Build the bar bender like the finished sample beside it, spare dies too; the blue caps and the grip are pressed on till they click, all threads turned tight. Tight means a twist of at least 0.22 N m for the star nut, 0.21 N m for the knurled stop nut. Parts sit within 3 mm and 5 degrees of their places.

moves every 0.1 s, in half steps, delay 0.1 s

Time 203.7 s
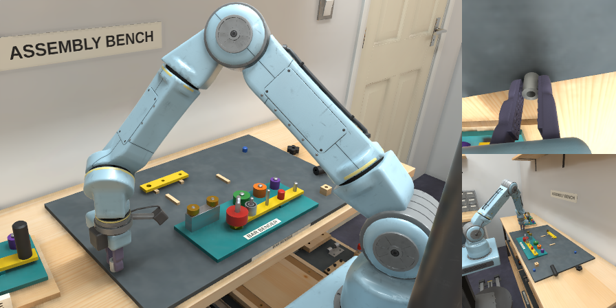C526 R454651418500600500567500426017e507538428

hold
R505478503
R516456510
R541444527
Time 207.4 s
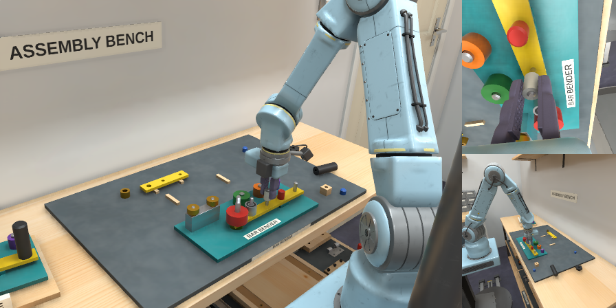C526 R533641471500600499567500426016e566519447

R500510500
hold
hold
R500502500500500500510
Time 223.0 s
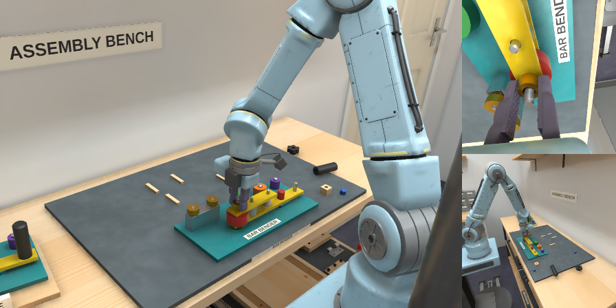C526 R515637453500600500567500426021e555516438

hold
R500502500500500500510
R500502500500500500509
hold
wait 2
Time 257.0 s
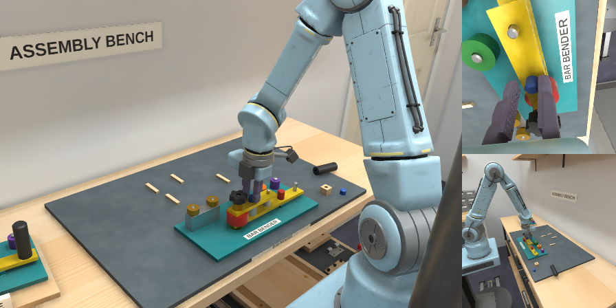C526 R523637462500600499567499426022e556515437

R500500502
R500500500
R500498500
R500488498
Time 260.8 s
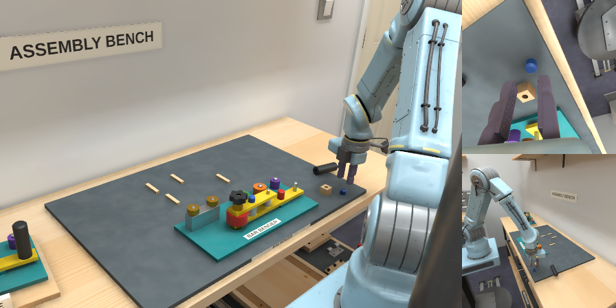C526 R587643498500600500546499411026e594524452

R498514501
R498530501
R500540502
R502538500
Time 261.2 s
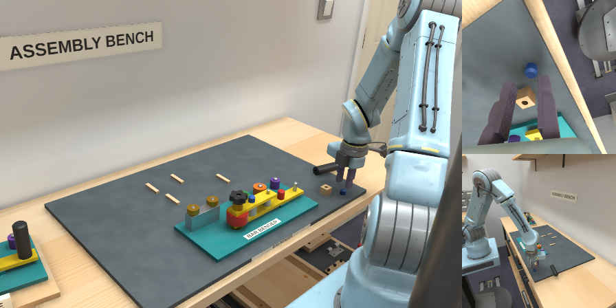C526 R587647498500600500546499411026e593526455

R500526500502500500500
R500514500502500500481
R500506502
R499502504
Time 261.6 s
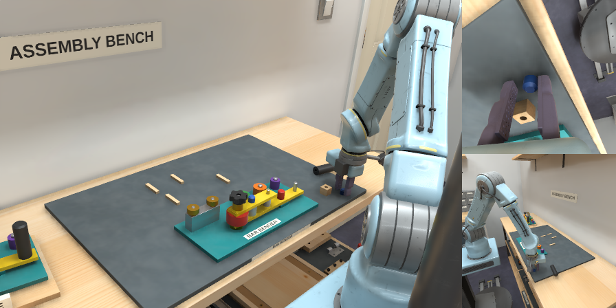C526 R587652498500600500546500411023e593529458

hold
hold
hold
hold
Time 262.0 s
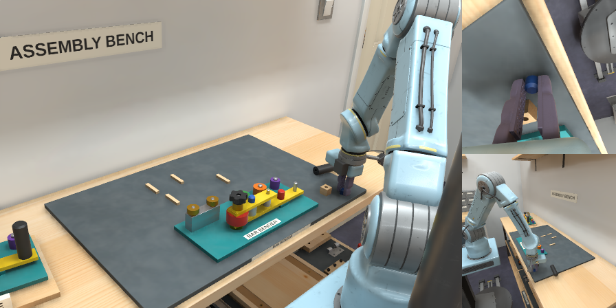C526 R587652498500600500546500411015e593530459

hold
R493478496
R482456491
R455446476500494500500
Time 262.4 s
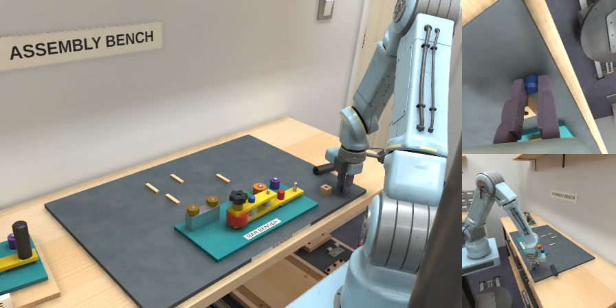C526 R586649498500600500546500411015e593528457

R427448463498490501500
R412456455500488500500
R405464451500486500500
R404470449500486500500
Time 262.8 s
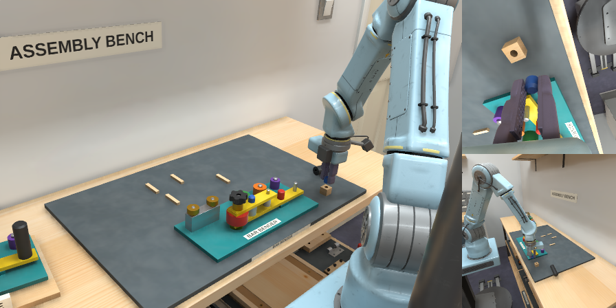C526 R570639490500600501552500415015e585520448

R405472451500486500500
R405472451500486502500
R404474449498486501500
R411478452498486500500
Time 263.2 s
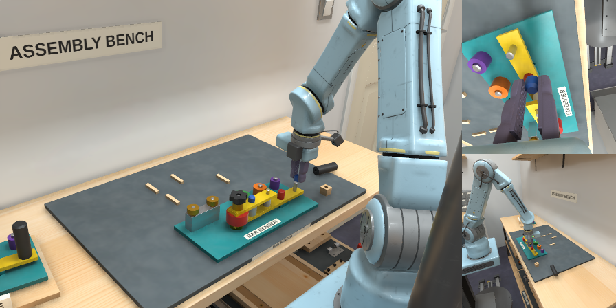C526 R549632479500600500561501421015e575514440

R416482456500486500500
R438494468
R462504480
R482508491
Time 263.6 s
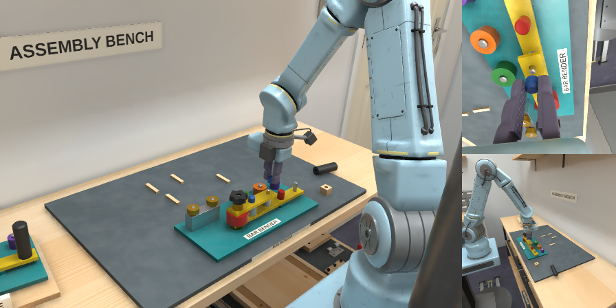C526 R533630471500600500567500426015e567512435

R495506497
R500504500
hold
hold
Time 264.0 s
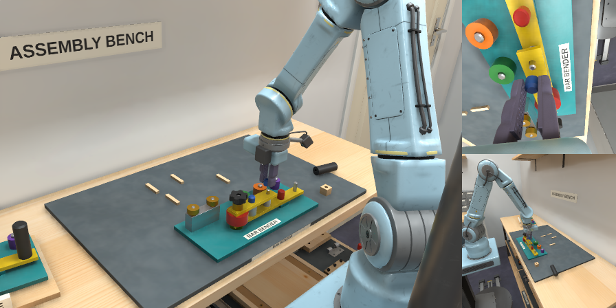C526 R532631470500600500567500426015e565513436

hold
R505508503
R509516506
R507520506
R503520503
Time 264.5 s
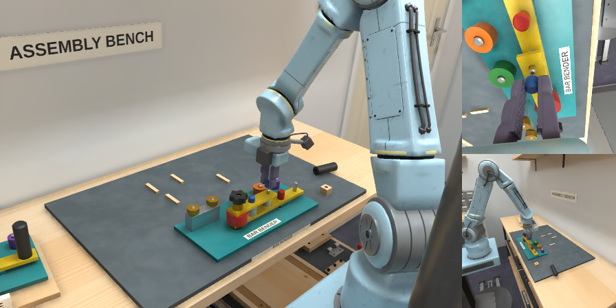C526 R533633471500600500567500426015e565514438

R500518500
R500516500
R500510500
hold
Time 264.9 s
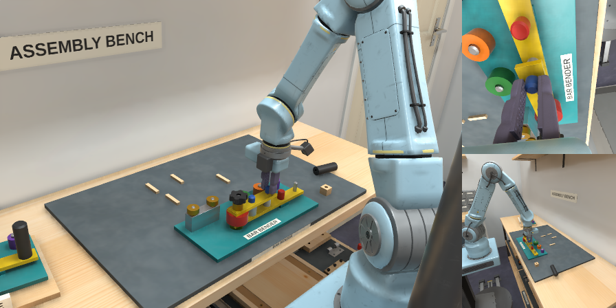C526 R533637471500600500567500426015e563515441

hold
R500500500500500500510
R500500500500500500507
hold
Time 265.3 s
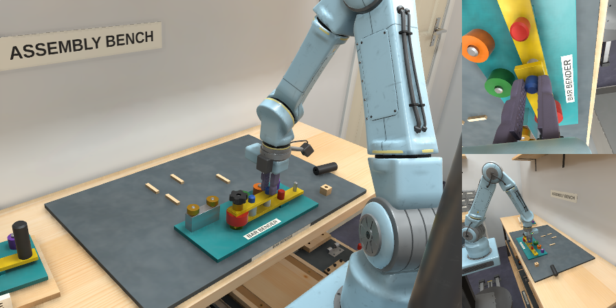C526 R533637471500600500567500426017e563516441

hold
hold
R500498500
R500490498
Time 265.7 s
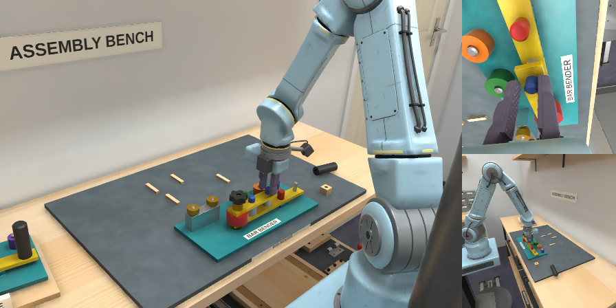C526 R533637471500600500567500426022e563516441

R500478498
R497476503
R491486512
R488498514
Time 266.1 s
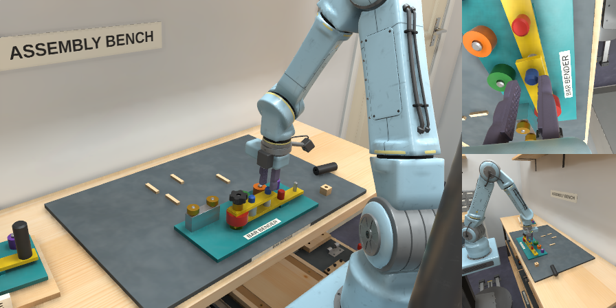C526 R533633471500600500567500426022e565514438

R492504506
R497512503
R500520502
R502524500
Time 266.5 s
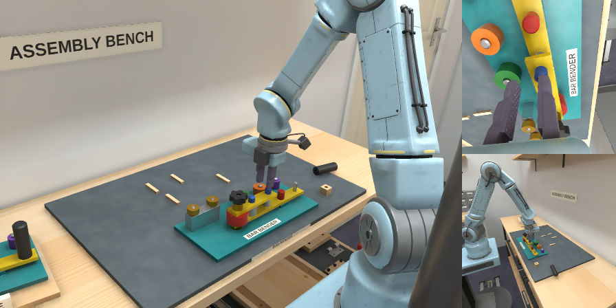C526 R531634473500600500567500426022e564515440

R502530500
R502536500
hold
hold
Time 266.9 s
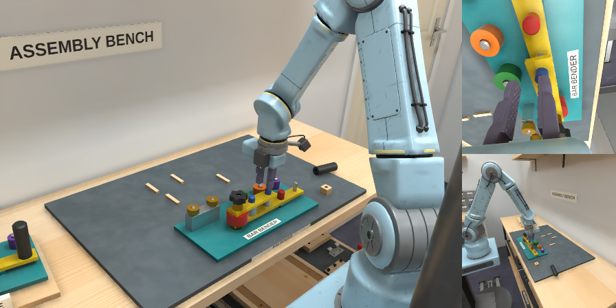C526 R531635473499600501567501426022e563515441

R500516500
R505498503498500500514
R523486522
R546480545500500502500
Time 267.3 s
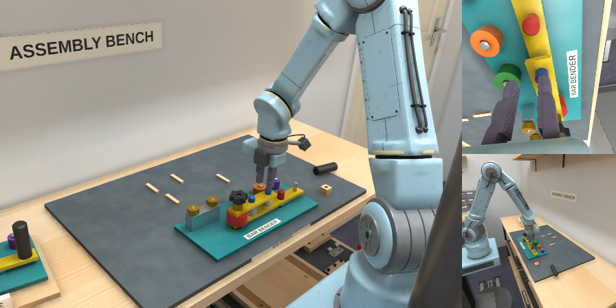C526 R532634474500600500567500426027e564515440

R559488559491504510500
R564502564485510519500
R568510567485510519500
R569510569488508515500
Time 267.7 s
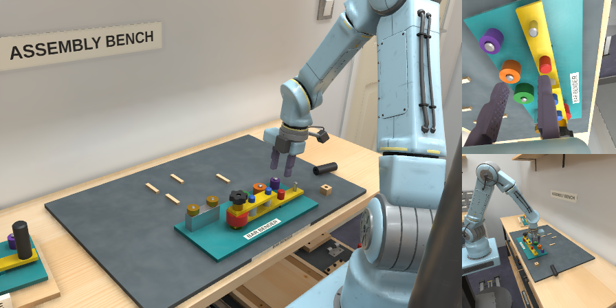C526 R545632486491599493564500423036e577517445

R569512569488506515500
R571512570488508515500
R571512570490508514500
R567512569490506514500
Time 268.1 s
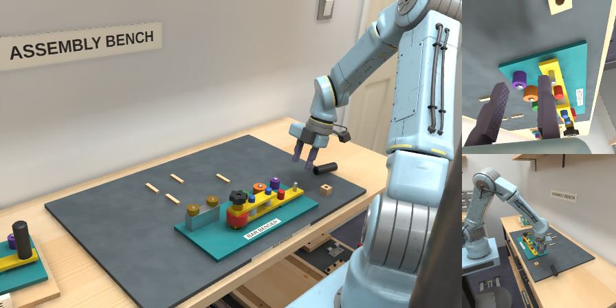C526 R560635501479597485559500419036e593526455

R571512570490506516500
R571512570490508516500
R571510570490508514500
R565510568490506514500
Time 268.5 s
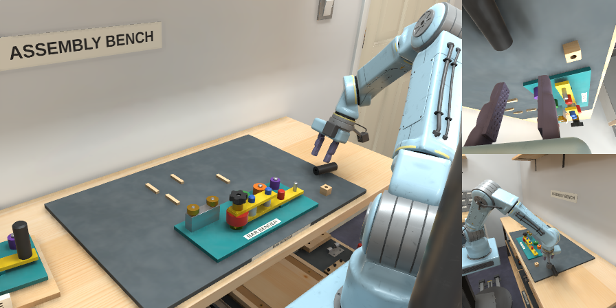C526 R576637516467592479555500416036e607539463

R559510560492506515500
R551510550493506511500
R535506534496504507500
R520504520
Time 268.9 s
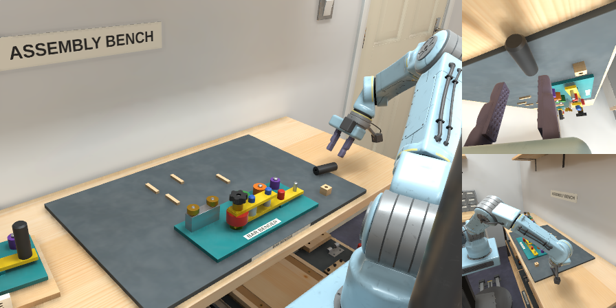C526 R588639528458587475551500414036e615553470

R508502508500500502500
hold
hold
hold
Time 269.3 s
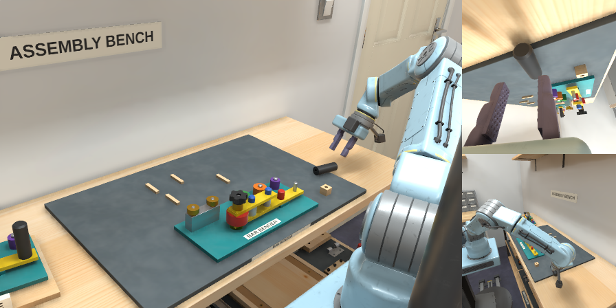C526 R590640530457587475551500414036e616556471

hold
R485506494
R470514486
R462526480
R462536478
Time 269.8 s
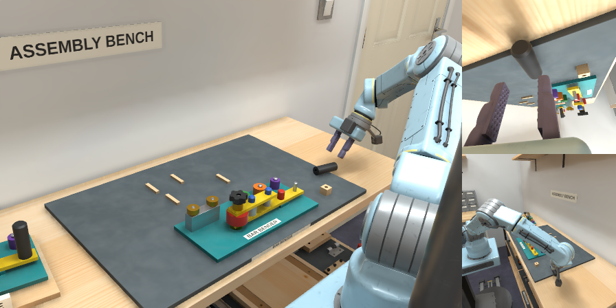C526 R586641529457587475551500414036e615555471

R471544482
R484542490
R493530496
R495518497500500500478
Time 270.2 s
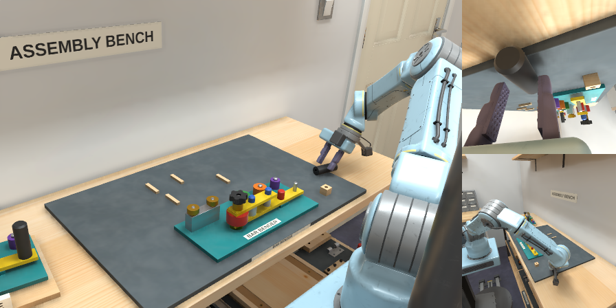C526 R580650525457587475551500414036e614557473

R498508501
R499502504
hold
hold
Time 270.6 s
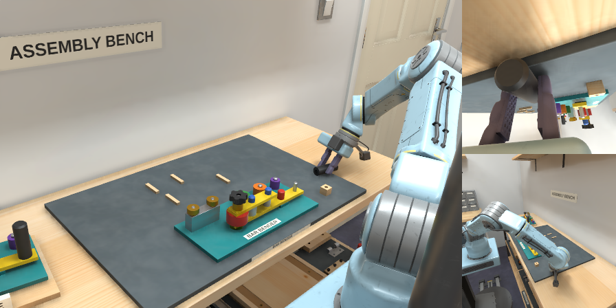C526 R579652525457587475551500414025e614559474

hold
R492482492
R484466483500500498500
R477464476505504489500
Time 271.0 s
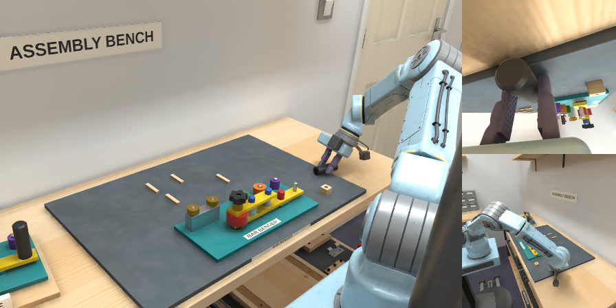C526 R579651525457587475551500414024e614557473

R477474476512510478500
R481484479517514467500
R487490484519516459500
R489492485520516455500
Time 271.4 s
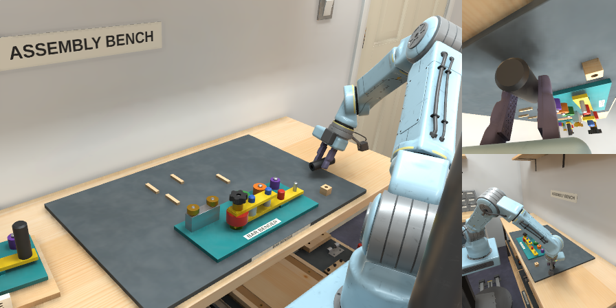C526 R574645520469594484545500411024e606544468

R488490482520516455500
R485488480518518455500
R483486477515518456500
R482484473513516456500e393472473
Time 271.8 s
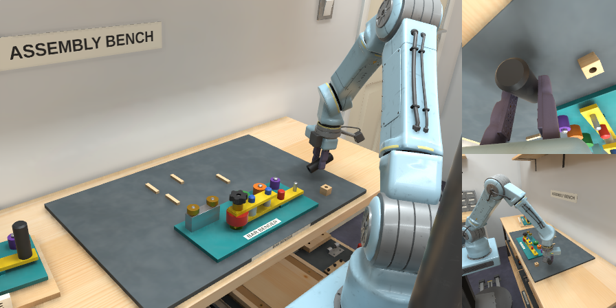C526 R572643516500600500533500406024e584531462

R479482470512516453500e399482474
R477482469510518451500e399492476
R479482468510518451500e394500477
R477480467509518451500e396508478
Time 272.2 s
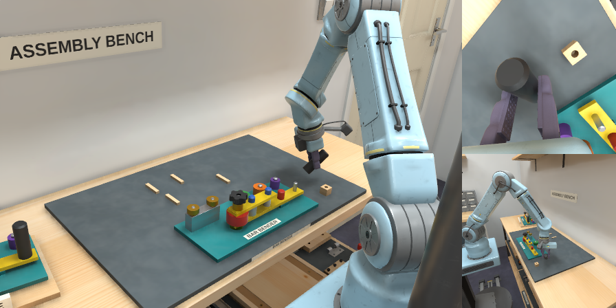C526 R567639510533594506521499402024e562527456

R477478467506518452500e404518482
R475478467504518452500
R476478465502516451500
R477480467502516453500
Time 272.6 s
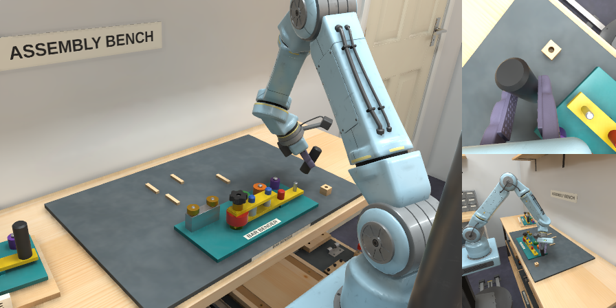C526 R563634503564577505508500400024e542530452

R477482469500516459500
R483486477500512469500
R489492485499508479500
R494496492499504489500
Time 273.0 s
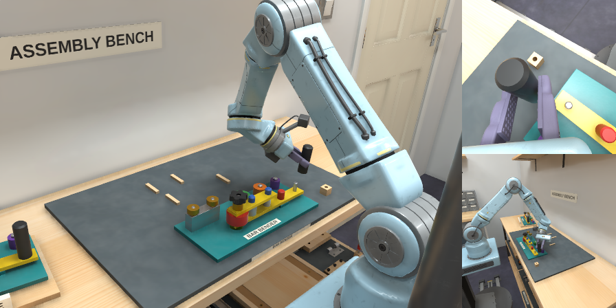C526 R558630497584555498498501400024e528536450

R499498496497502495500
R500498498499502498500
R500500500
hold
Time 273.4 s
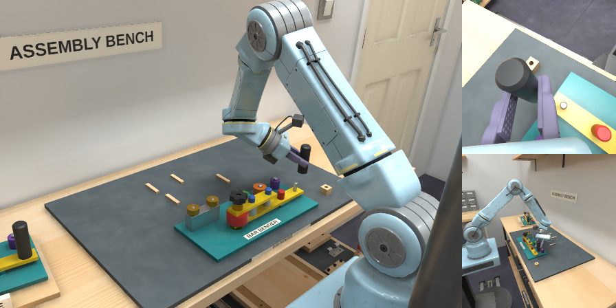C526 R558629496586550496495500400024e525538450

hold
R490500483
R478500464
R475502459
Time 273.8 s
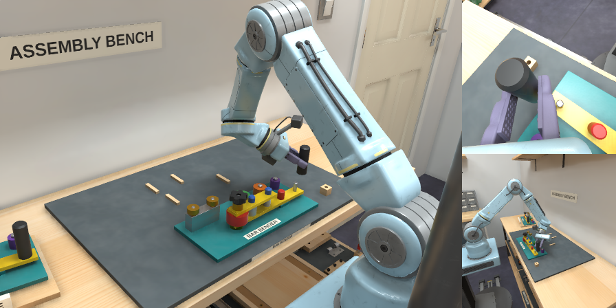C526 R556630493586550496495500400024e525538449

R480508466
R487514478
R494520490
R500528500
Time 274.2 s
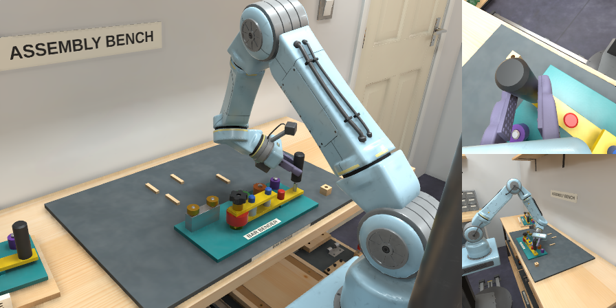C526 R552632487586550496495500400024e522537446

R501534502
R500530500
R500520500
R500510500
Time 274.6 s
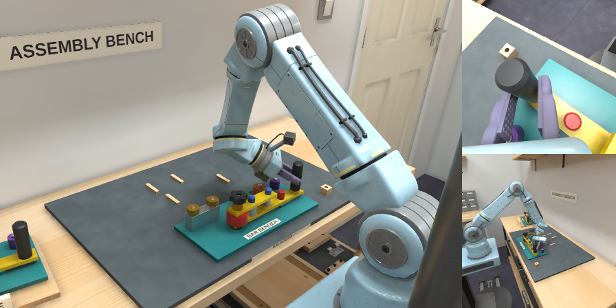C526 R552638487587550495495500400024e520541449

hold
hold
hold
R500500500500500500510
R500500500500500500508
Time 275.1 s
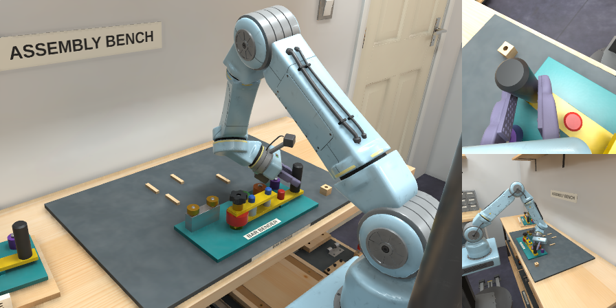C526 R553639487586550495495500400024e520542450

hold
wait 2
R499498498
R499490498
R500476498
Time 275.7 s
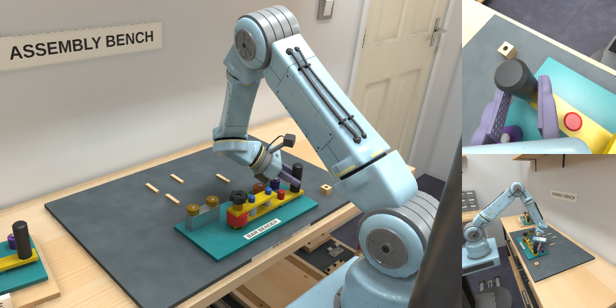C526 R552639487586550495495500400032e520542450

R500462498
R500446500
R500444500
R502456500
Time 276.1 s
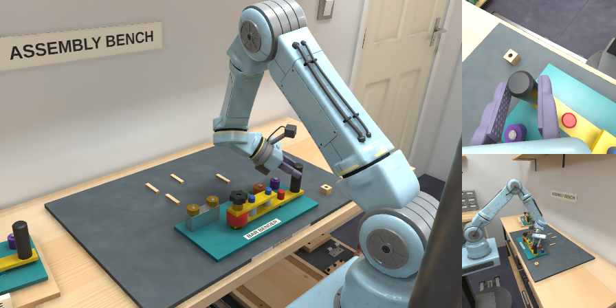C526 R552631487586550495495500400032e522536446

R500474508
R498488524
R497498528
R498504514
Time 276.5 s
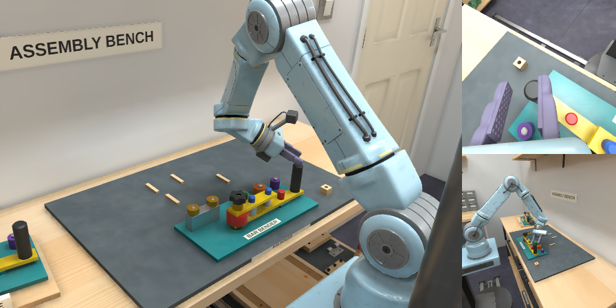C526 R552624489586550496495500400032e524533444

R501510502
R504518499
R506524500
R508530500
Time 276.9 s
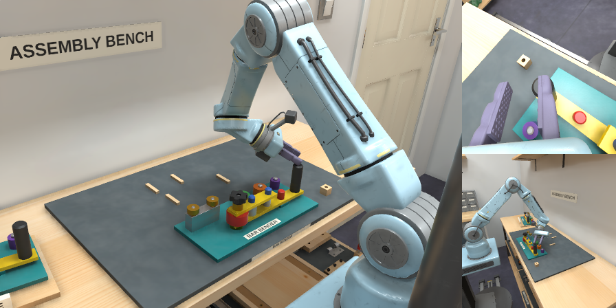C526 R552625491587550495495500400032e524535445

R508532502
R510532501
hold
hold
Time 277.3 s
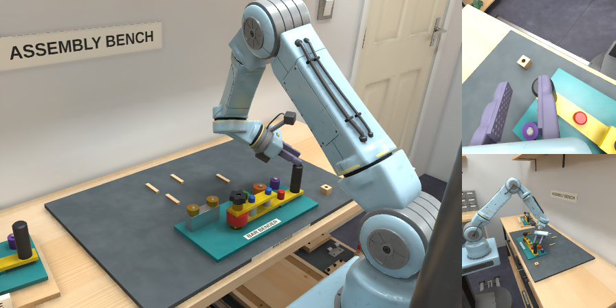C526 R552626491587549496495501400032e523536446

R502514500
R500492502499500504518
R508458510
R518430519501500504500
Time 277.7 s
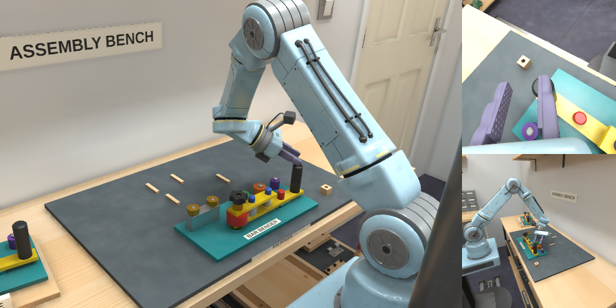C526 R552625491587548495495500400034e523536445

R532430529
R535450534
R528470526
R515484514
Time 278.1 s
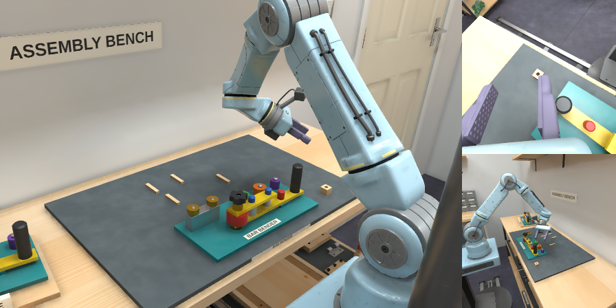C526 R558612497586550495495500400050e530529443

R505494505
hold
hold
hold
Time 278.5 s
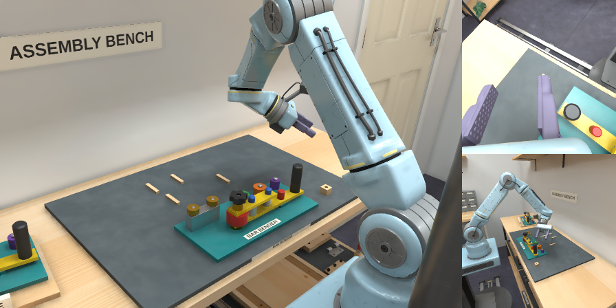C526 R560610498586550495495500400050e531528443

hold
hold
hold
hold
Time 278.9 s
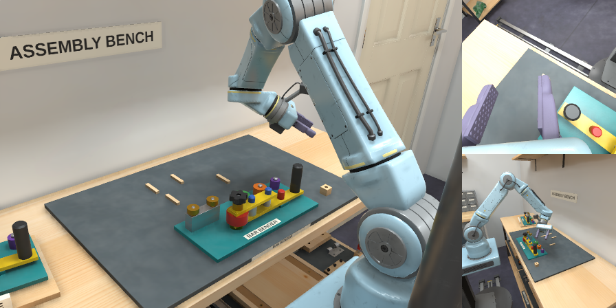C526 R560610498586550495495500400050e531528443

hold
hold
hold
hold
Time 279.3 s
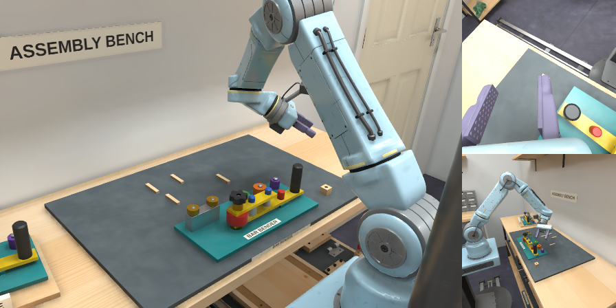C526 R560610498587550495495500400050e531528443

done
